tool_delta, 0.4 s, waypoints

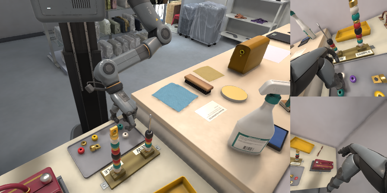R -323 55 360, 0 100 0, 24 0 -97, 96, tips 17 -13 122, 29 106 123, 6 107 125, -18 107 121. L -65 523 487, -9 98 -15, -86 0 51, 22, tips 17 -20 108, 26 -73 109, 6 -44 75, -13 -40 67. Base. Camera 606, 3 61 79, 100 -4 0

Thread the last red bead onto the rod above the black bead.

R500500500 L601582568500483518499t500500500i500500500m500500500r500500500 B500500500
